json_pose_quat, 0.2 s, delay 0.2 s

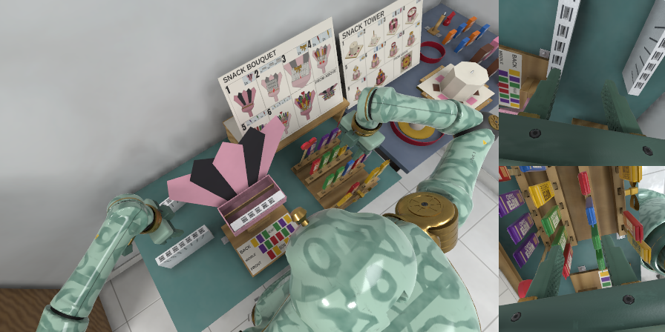R 350 -328 202, -1 1 -100, -100 2 1, 44. L 479 217 159, 0 -20 -98, 100 7 -1, 48. Base. Camera 190 105 905, 38 -21 -90, -58 -82 -5
{"right": {"position": [0.350, -0.328, 0.202], "rotation": [0.000, 0.701, -0.714, -0.005], "gripper": 0.044}, "left": {"position": [0.479, 0.217, 0.159], "rotation": [0.069, 0.679, 0.728, -0.070], "gripper": 0.048}, "base": [0.000, 0.000, 0.000]}

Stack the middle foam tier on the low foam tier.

{"left": {"position": [0.567, 0.226, 0.111], "rotation": [0.073, 0.665, 0.740, -0.066]}}
